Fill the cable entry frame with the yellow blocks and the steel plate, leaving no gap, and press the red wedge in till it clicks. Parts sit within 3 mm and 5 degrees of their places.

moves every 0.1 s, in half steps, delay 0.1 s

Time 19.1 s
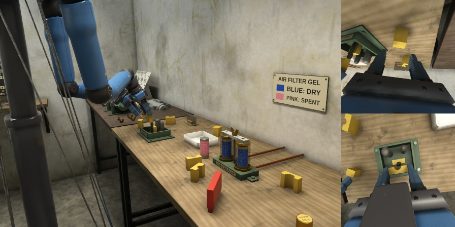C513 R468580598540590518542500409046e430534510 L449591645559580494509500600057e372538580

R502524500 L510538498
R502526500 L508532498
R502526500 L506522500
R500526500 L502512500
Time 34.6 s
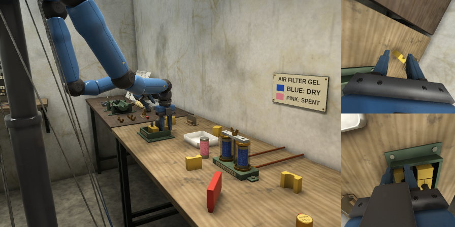C513 R490601595500600500409500458031e451523528 L466581657544583535568444547042e379537585

hold
hold
R500494500
R500488500
R500476500500498500500
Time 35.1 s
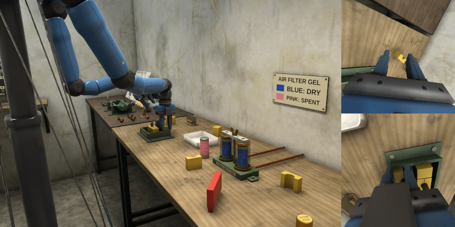C513 R490600595500600500409500458031e451523528 L466581657544583535568444547042e379537585

R498462498500496500500
R498458498500488500500
R500464500500476500500
R500470500500470500500
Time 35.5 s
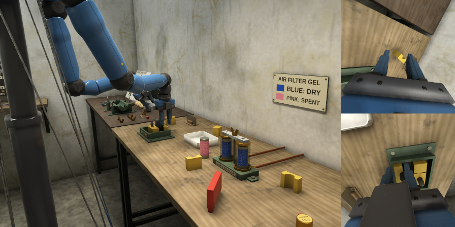C513 R490593594500600500412500452031e450524526 L466581657544583535568444547042e379537585

R500470500500468500500
R500470500500466500500
R500470500500466500500
R500472500500468500500
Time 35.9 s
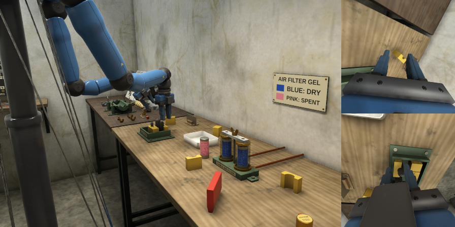C513 R490586594500600500427500431031e449525525 L466581657544583535568444547042e379537585

R500474500500470500500
R500476500500474500500
R500482500500480500500
R500486500500486500500
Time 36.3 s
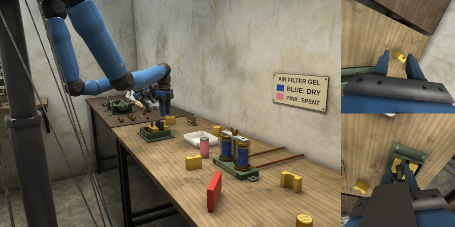C513 R490581594500600500444500417031e449525525 L466581657544583535568444547042e379537585

R500490500500492500500
R500492500500496500500
hold
hold
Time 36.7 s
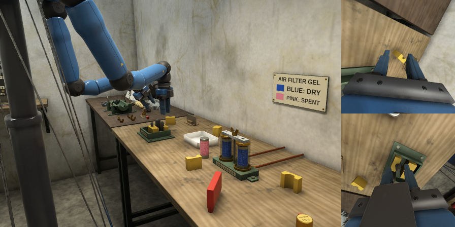C513 R490579595500600500449500414031e449525526 L466581657544583535568444547042e379537585

hold
B502504496
B506516486
B512530475
B516539468
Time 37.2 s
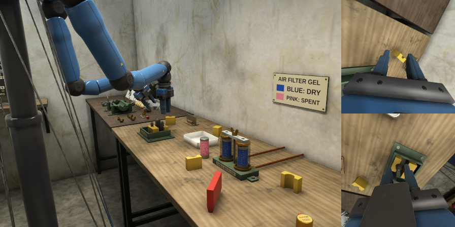C513 R491579594500600501447501415031e449525527 L468580657545582535569443546042e380537588

B516538468
B511528476
B505512490
hold
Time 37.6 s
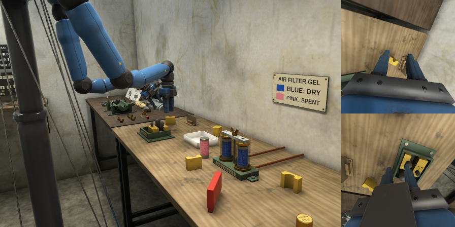C513 R495579604500600500440500420031e447525538 L478582668548583529572444540042e384537604

hold
hold
hold
hold
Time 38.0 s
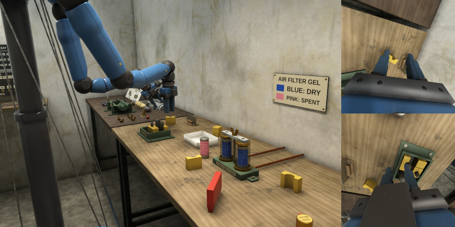C513 R495578599500600501439501420031e447525537 L478580664548582531573443539042e384537604

hold
hold
hold
hold
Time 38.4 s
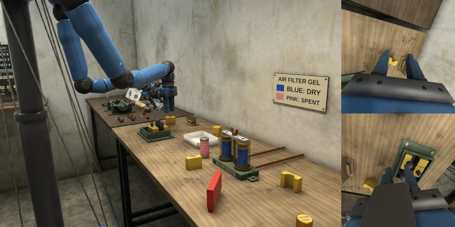C513 R495579603500600500440500420031e447525538 L478581667548583530572444540042e384537604

R501498482502500500515 L504496488502502502539 B500500500
R503500474500498500500 L510498490504504504500
R507502458498492500500 L514502492506506510500
R512502440500488500500 L514504490508510516500
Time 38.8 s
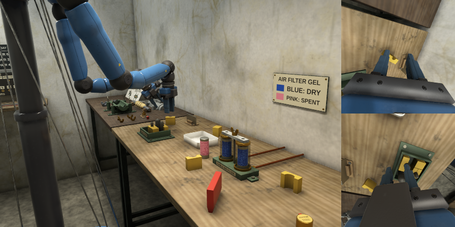C513 R495579599500600501440500420031e447526536 L479580665547583531574444538042e384537605

R512502414500482500500 L518502485511514520500
R515502394500474500500 L523498477515516524500
R517502388500472500500 L525500475515516526500
R515502388500472500500 L525500477513518526500
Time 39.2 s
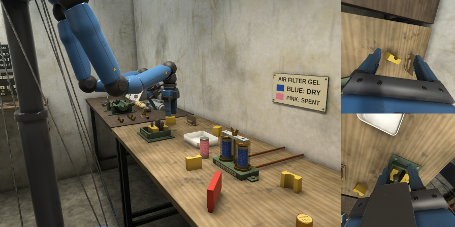C513 R498579582500600501452501412046e443531524 L483581662537587534585454526081e390536606

R515504392498472500500 L523504479511520528500
R515506394498472500500 L523506481511518528500
R517506394498472500500 L525506481511518528500
R517506392498472500500 L525506481509518528500
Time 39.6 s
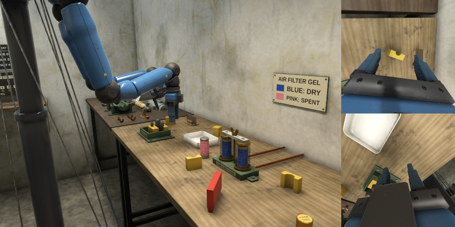C513 R501580557500600501472501404046e437535512 L489582657523589538595471509081e400534607

R517506390500472500500 L521508481507518526500
R517506390500472498500 L519512483507516524500
R517506390498470498500 L514514488505514520500
R515508392498470500500 L510512494504510514500
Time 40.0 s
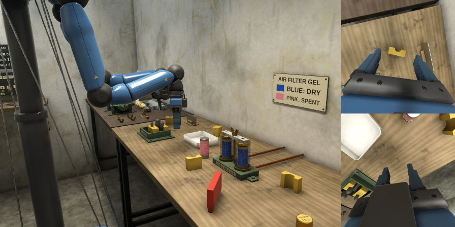C513 R505581533500600502493502400046e431537505 L493584653510590542599491495081e410530608

R515508394498472500500 L504512498502506510500
R517510394498472500500 L500512502502504506500
R517512396498474500500
R517516404498476498500
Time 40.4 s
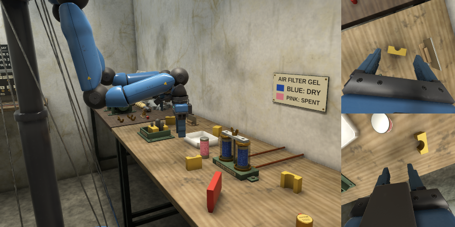C513 R508584507499600501518501402046e430537500 L495587652505590544599500489081e414528608

R514518420498480498500
R510520440498486500500
R505518466498492500500 L500500500
R504516484
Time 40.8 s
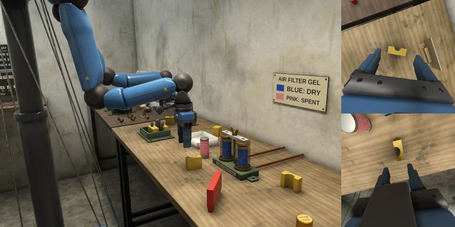C513 R510588491500600501531501405046e432537499 L495587652505590544599500489081e414528608

hold
R500502500500500500500
hold
hold
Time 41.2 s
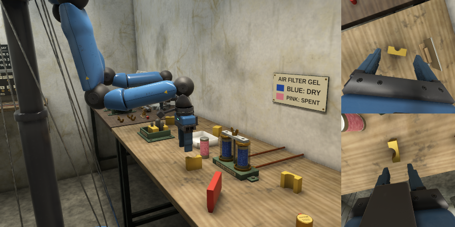C513 R511589490500600501532501405046e432537498 L495587652505590544599500489081e414528608

L500512504
L500526508
L500536510498500502500
L500542512
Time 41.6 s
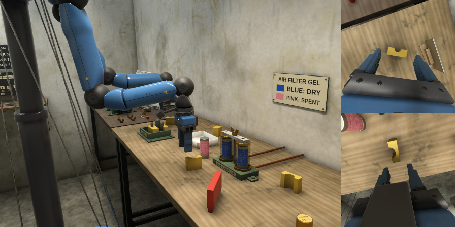C513 R511589490500600501532501405046e432537498 L495591653505590544599500489081e415528608

L500540512
L500532510
L500520506
L500512504
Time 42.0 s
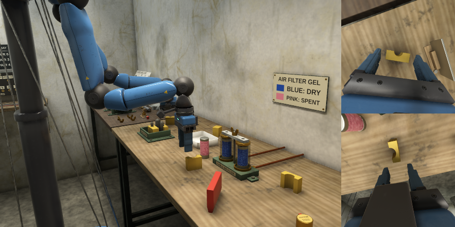C513 R511590490500600501532501405046e432537498 L495599656504590543599501489081e418526610

L500506502
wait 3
L500498500500500500460
L500498500500500500460
L500500500500500500460
